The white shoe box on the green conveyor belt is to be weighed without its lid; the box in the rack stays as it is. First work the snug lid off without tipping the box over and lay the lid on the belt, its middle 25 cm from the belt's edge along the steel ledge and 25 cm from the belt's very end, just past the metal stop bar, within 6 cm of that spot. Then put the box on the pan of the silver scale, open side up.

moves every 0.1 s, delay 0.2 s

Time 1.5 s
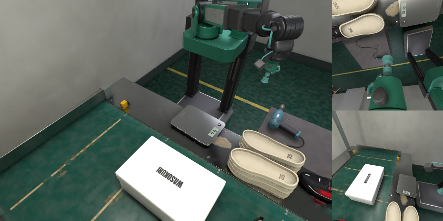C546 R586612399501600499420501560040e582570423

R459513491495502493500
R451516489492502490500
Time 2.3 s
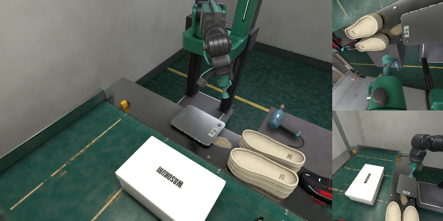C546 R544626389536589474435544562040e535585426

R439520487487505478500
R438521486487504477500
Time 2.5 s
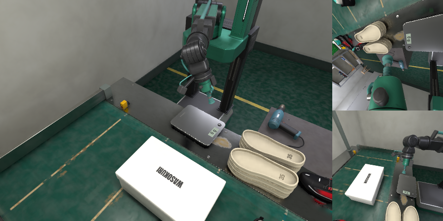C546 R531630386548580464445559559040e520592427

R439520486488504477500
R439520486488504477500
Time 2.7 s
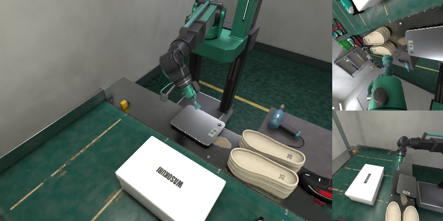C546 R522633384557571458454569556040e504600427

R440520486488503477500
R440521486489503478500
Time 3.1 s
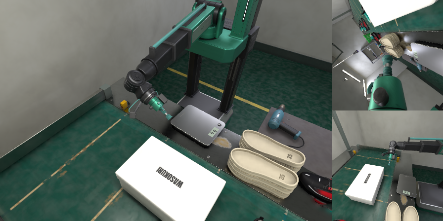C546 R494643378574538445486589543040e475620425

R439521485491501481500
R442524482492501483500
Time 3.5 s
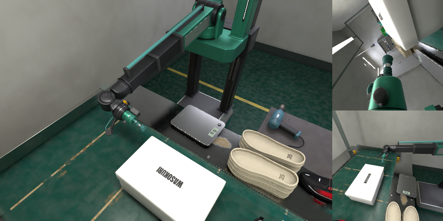C546 R470652371580510440511594531040e450639420

R480529474496500493500
R498522478
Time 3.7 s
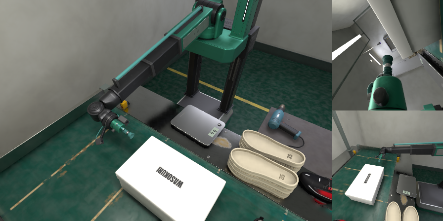C546 R463657367580503440517595528040e440650415

R506516484
R507508492
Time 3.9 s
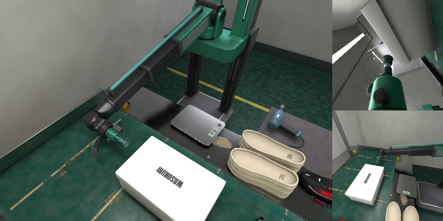C546 R462662362580500440519595526040e439656410

R505503496
R502501499500500500500
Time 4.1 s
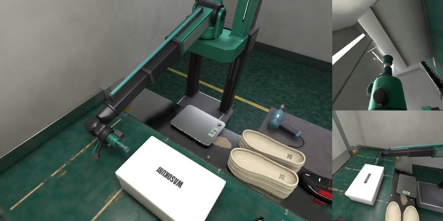C546 R464664360580500440519595526040e440657408

R500500500
R500500500500500500460
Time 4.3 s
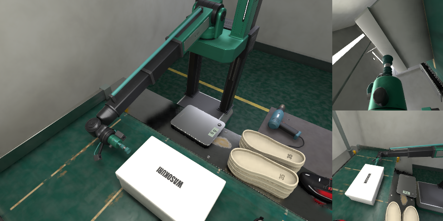C546 R464664360580500440519595526040e440657408

R504500497
R511500492
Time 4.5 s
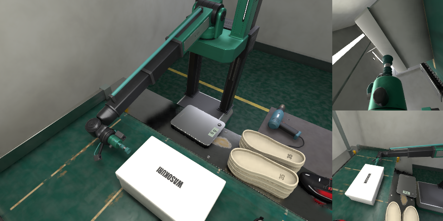C546 R464664360580500440519595526040e440657408

R515500490
R514500490
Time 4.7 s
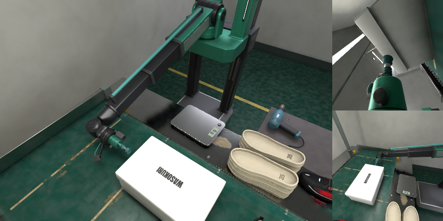C546 R467664358580500440519595526000e442657406

R510500493
R507500495
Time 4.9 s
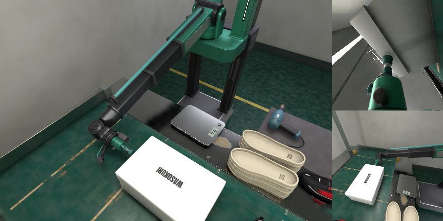C546 R469664357580500440519595526000e445657405

R504500497
hold
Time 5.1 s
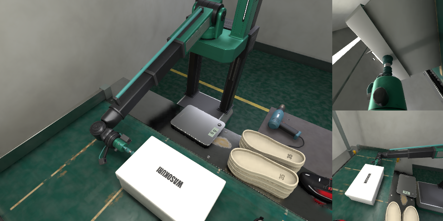C546 R470664355580500440519595526000e446657404

hold
hold
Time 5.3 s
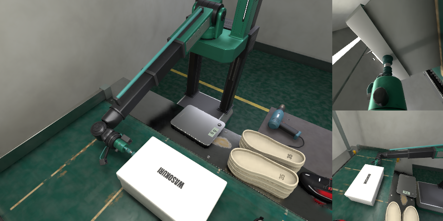C546 R471664355580500440519595526000e446657403

R499501500
R499502501
R498503502
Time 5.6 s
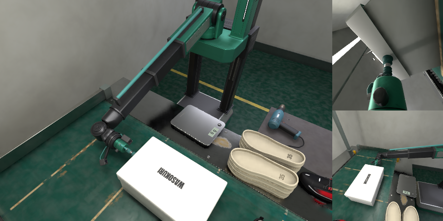C546 R471664355580500440519595526000e446658403

R497503502
R498500502
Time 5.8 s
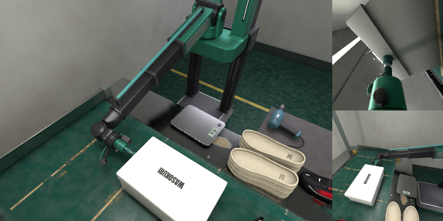C546 R471664355580500440519595526000e446658404

R499496501
R500493500
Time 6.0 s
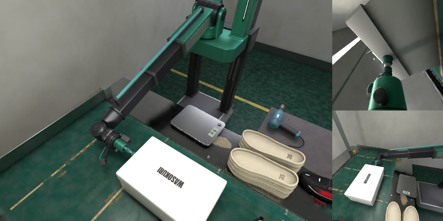C546 R470664356580500440519595526000e446658404

R501491499
R502496498
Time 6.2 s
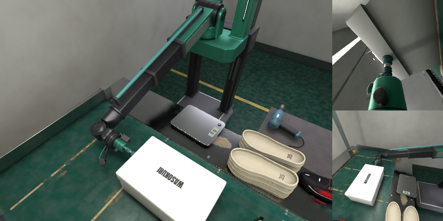C546 R470663356580500440519595526000e446656404

R502500498
R501504499
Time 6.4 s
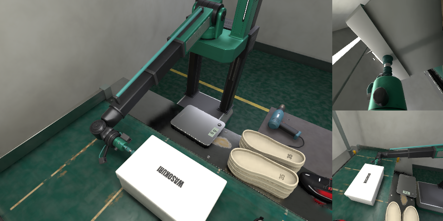C546 R470662355580501440519595526000e446655404

R500504500
R500503500
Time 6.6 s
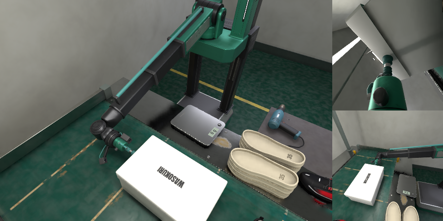C546 R471662355580500440519595526000e446656403

hold
hold
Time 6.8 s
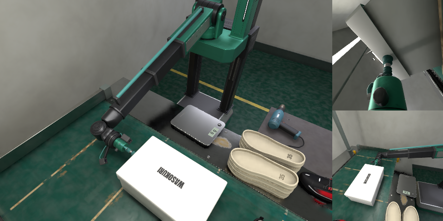C546 R471663355580500440519595526000e446657403

hold
R500500500500500500530
hold
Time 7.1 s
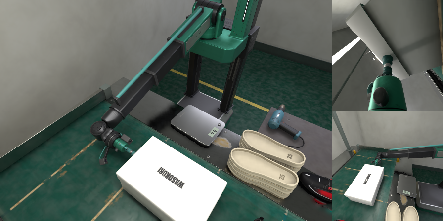C546 R471663355580500440519595526000e446657403

hold
hold
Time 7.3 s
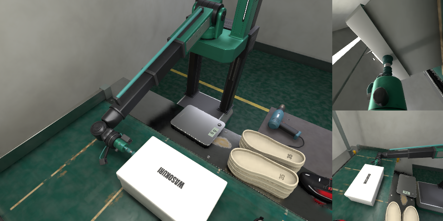C546 R471663355580500440519595526000e446657403

hold
hold
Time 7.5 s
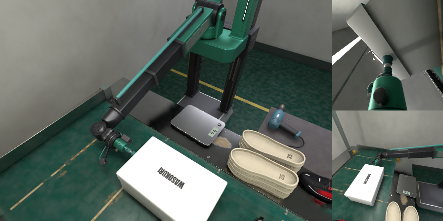C546 R471663355580500440519595526040e446657403

hold
R498500501
R494498504
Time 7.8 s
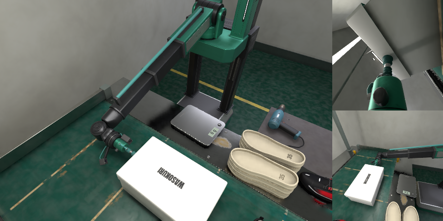C546 R471663355580500440519595526040e446657403

R489496508
R490487508502500503500
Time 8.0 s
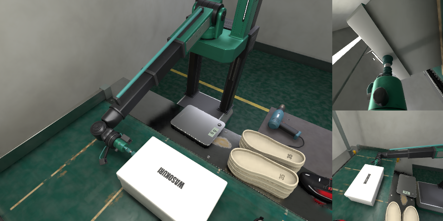C546 R470663356580500440519595526040e446657404

R496473503507500510500
R508468495513500518500
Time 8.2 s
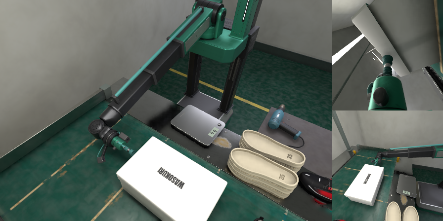C546 R467661358580502440518595527040e444654406

R519475486518500524500
R526485480521500527500
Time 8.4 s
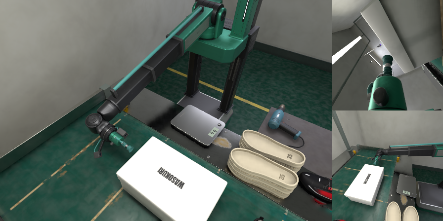C546 R468654357579516441507593535040e445642405

R527492479522500529500
R527496480522500529500
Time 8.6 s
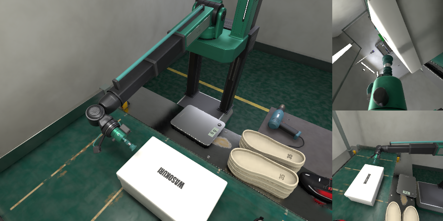C546 R473651353574539445490587548040e452629400

R526497481521500529500
R527498480522500530500
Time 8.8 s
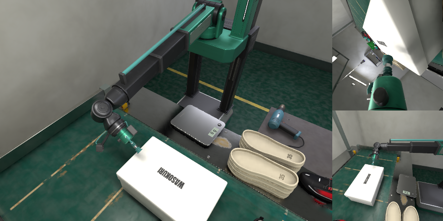C546 R479650349564561453473575560040e461619393

R526499480522500529500
R527501479522500529500
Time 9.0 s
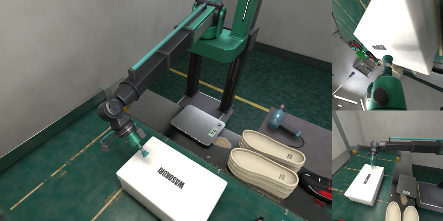C546 R485649345549579464459558571040e472611385

R528505478521500529500
R529510479519500526500
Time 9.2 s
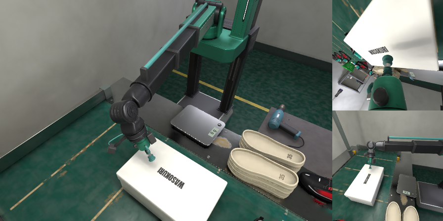C546 R490650341531592477449537578040e484605375

R526517481516500521500
R520520485511500514500
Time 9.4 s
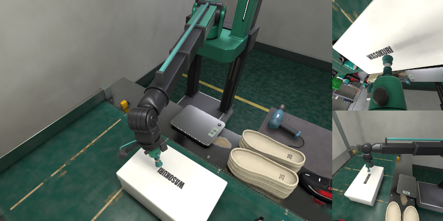C546 R496651336513599490444515582040e498604364

R513517489505500507500
R507511495
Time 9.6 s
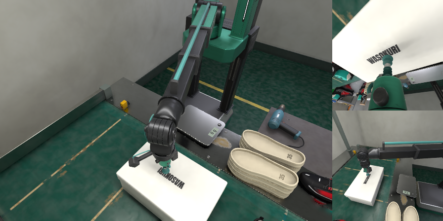C546 R501655333502600499443502582040e506607357

R503505498
hold
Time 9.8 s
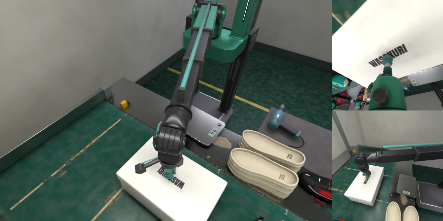C546 R502658331500600500444500583040e509609355

hold
hold
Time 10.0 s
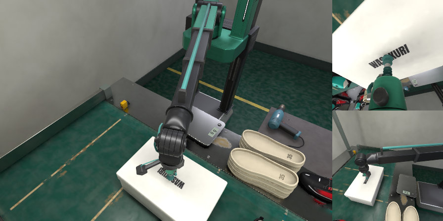C546 R503658331500600500443500582040e509610355

R500501500500500500460
R500504500
R500506500
R500506500
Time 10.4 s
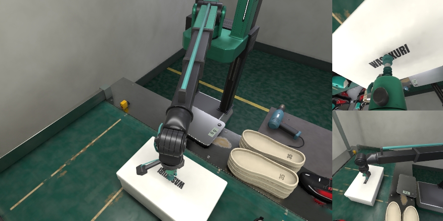C546 R503658331500600500444500583040e509610355

R500506500
R500500500
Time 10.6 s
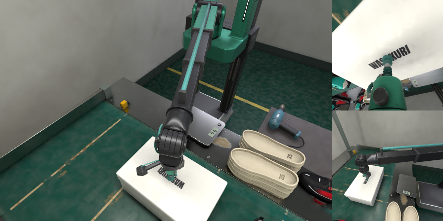C546 R503660331500600500444500583000e509611355

hold
hold
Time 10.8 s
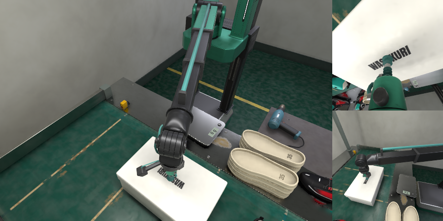C546 R503660331500600500444500583000e509611355

hold
hold
